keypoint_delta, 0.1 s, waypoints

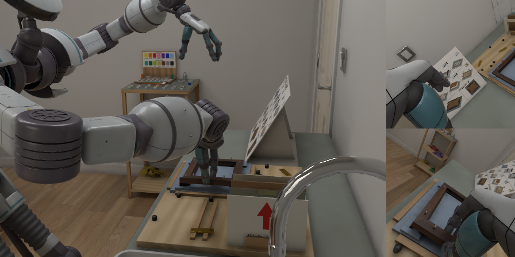R 34 502 1177, 1 100 7, 16 -7 98, 17, tips 22 38 153, 30 76 155, 5 76 155. L 17 203 1655, 0 100 0, -90 0 43, 119, tips 21 14 152, 30 -130 154, 6 -130 154. Base. Camera 574, 0 29 96, 100 2 0

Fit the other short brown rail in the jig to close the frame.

R500508504503499512499502484t501515496i500489497m500495498 L500500500i500500500m500500500 B500500500
